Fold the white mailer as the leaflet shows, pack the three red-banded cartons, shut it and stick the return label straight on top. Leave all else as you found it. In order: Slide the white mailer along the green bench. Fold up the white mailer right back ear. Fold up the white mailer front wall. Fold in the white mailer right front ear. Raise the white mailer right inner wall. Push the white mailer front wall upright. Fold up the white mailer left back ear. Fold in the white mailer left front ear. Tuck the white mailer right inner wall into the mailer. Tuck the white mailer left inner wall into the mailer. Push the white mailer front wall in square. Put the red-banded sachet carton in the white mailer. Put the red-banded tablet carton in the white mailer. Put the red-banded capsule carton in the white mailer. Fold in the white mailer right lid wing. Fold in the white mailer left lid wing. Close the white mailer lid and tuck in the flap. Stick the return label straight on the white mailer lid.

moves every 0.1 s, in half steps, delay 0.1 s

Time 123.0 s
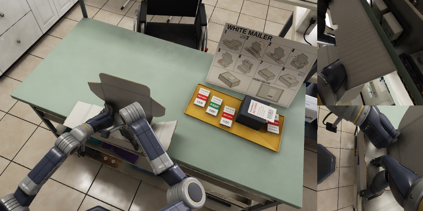C557 R483716343523592469447539576096t516491622i521606624m504606625r487607622l472603603e532679283 L454714378495533594400501494000t514461623i521449625m502449625r488450621l473451609e382721277

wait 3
R501490493
R501464490
R500438497t499500501m499500500e503462520 L497524506
R497426500t501497501m498502499e503454523
R497424500t502496501m498503499e501456521
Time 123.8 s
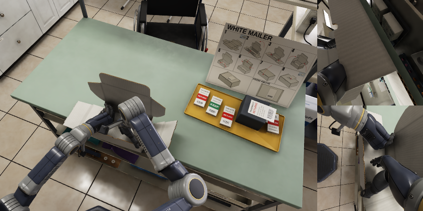C557 R483706342524591466447542574096t513491623i521606624m505604626r487607622l472603603e532675285 L454714378495533594400501494000t514461623i521449625m502449625r488450621l473451609e382721276

R500430500501502501500t502508501i500496501m499498499r500496500l500496502
R511452500511508506500t501516501i500488501m500489499r500488500l501490505
R521474499521514513500t500514501i500487501m500489500l500490505
R527484499527516516500i500489500m500488500r500489500l500489503
R527484499527516516500t500507500i500489500m500488500r500489500l500489502
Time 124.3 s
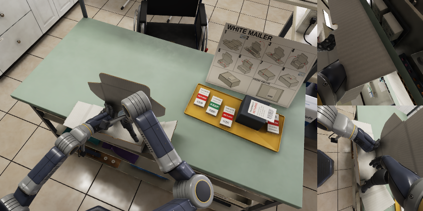C557 R486692342516596475451529582076t515503625i521593626m504595625r487595622l472593608e536670284 L454714378495533594400501494000t514461623i521449625m502449625r488450621l473451609e382721276

R524486499527516516500t500502498i500489500m500488500r500489500l500488501
R525488500528518517500t500500498i500489500m500488500r500489500l500495500
R525490500528518517500t500508500i500496500m500494500r500489500l500496500
R525492500527516516500t500511500i500495500m500495500r500495500l500498500
R527496502527516516500t501500500i500499500m500499500r500496500l500498500
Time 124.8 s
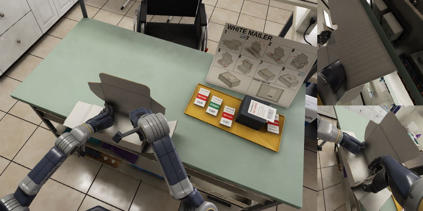C557 R493689343498600501463498593053t515511625i521579626m504579625r488578622l472579609e541681269 L454714378495533594400501494000t514461623i521449625m502449625r488450621l473451609e382721276

R528498503527518516500t501507499i500491499m500495499e490550439
R527502504527518516500t500503500i500498500m500498500e482552439
R527506504527516516500t500505500e471558439
R528508506527516516500t500511499i500496500m500497500
R530508507527516516500t500501500i500501500m500500501
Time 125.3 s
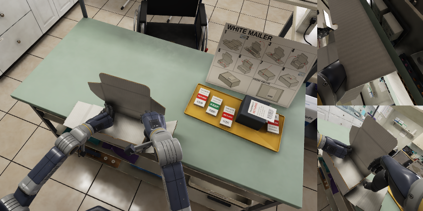C557 R500689344485595528481469593042t515518625i521574626m504575625r488576622l472578609e536696252 L454714378495533594400501494000t514461623i521449625m502449625r488450621l473451609e382721276

R530510507528516514500m500501500
R528512509528518514500
R528512509527518516500
R528514511527516516500
R532520524525516514500
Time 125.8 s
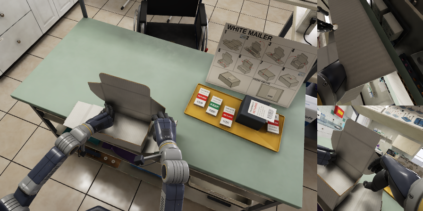C557 R509690347478581555502444583041t515519624i521575626m504575625r488575622l472578609e519711238 L454714378495533594400501494000t514461623i521449625m502449625r488450621l473451609e382721276

R537524537521512513500
R537522548514496509500
R535518555506482503500
R531512551500472500500
R522506545497466500500
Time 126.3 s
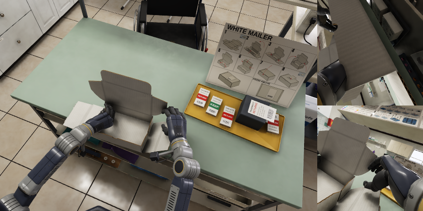C557 R518695359470571564505434575041t515519624i521575626m504575625r488575622l472578609e518712239 L454714378495533594400501494000t514461623i521449625m502449625r488450621l473451609e382721277

R514500542500464500500
R508500542500464500500
R501500544500464500500
R496498541500466500500i499504500
R494498525500480500500
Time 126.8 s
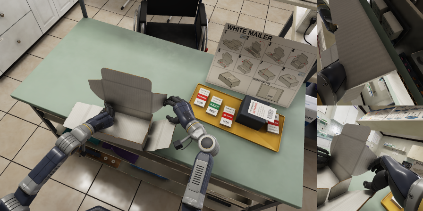C557 R521696370450571549479434572040t515519624i521572625m504575625r488575622l472578609e532699255 L454714378493533594400501493000t514461623i521449625m502449625r488450621l473451609e382721277

Ri500505500
Ri500506501
hold
Ri500505501 L499526501
R496500499500502500500
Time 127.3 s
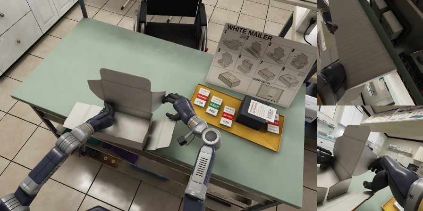C557 R520695372447571547475434571041t515519624i521575625m504575625r488575622l472578609e534695260 L454714378493533594400501492000t514461623i521449625m502449625r488451621l473451609e382721277

R497502483500516500500
R497502469499530499500i501504500e486538435
R495500460500534500500e479540428
R490498462500534500500
R483498463500536500500i500501500
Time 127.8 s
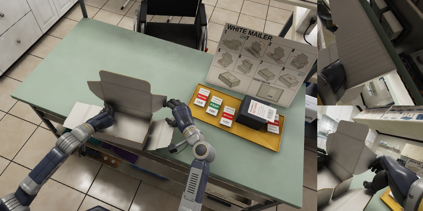C557 R521696365458571557491434575043t515519625i521578625m504575625r488575622l472578609e531702249 L454714378493533594400501492000t514461623i521449625m502449625r488450621l473451609e382721277

R479494459500534500500i500498500
R473476445500524500500i500497500
R472460438500514500500
R482472459499508499500
R493492487499502499500
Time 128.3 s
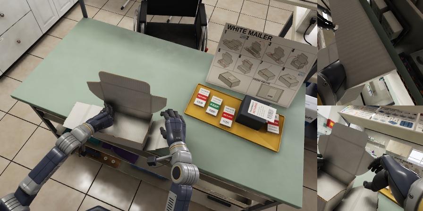C557 R516690351473570566509434574042t515519625i521576625m504575625r488575622l472578609e517712235 L454714378493533594400501492000t514461623i521449625m502449625r488450621l473451609e382721277

Re507496496
hold
hold
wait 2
R496500501
R494500503
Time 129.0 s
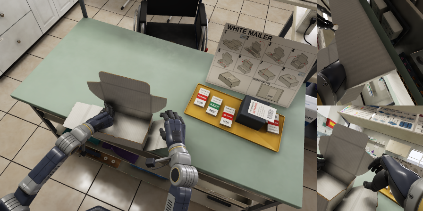C557 R515690350473571565509434575042t515519625i521576625m504575625r488575622l472578609e517712234 L454714378493533594400501493000t514461623i521449625m502449625r488450621l473451609e382721277

hold
R497500503
hold
hold
R506490486500486494500t500493500i500506500m500506500r500507500l500506500
R514480469500472489500t500489500i500510500m500510500r500511500l500509500
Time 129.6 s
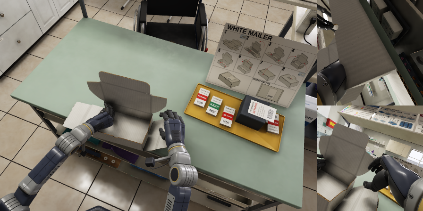C557 R515690351473571565509434575042t515519625i521576625m504575625r488575622l472578609e517712234 L454714378493533594400501493000t514461623i521449625m502449625r488450621l473451609e382721277

R524480462500466486500
R530488462503466486500l500504500
R541504459506466486500
R550520456506468486500
R554530458507468484500
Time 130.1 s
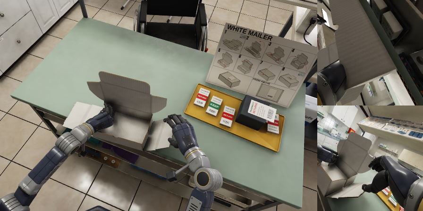C557 R523687340464573558478433571062t515508625i521585625m504585625r488586622l472588609e527706231 L454714378493533594400501493000t514461623i521449625m502449625r488450621l473451609e382721277

R552538462509468486500
R540556472510468493500e518488507
R523576486511468500500e511494517
R499580504514470506500e503500531
R474570520514472511500
